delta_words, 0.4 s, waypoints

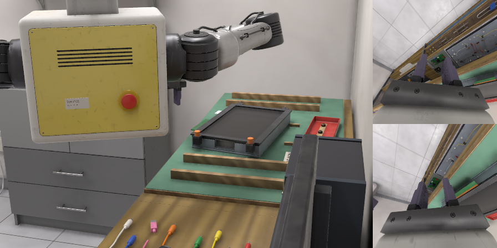R -61 468 1677, 0 100 0, 93 0 38, 34. L -228 469 1601, 0 100 0, 91 0 42, 34. Base. Camera 586, -1 31 95, 100 2 0

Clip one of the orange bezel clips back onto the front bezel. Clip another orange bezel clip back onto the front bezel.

R right 141 down 7 away 70 cw 21 L right 0 B500500500
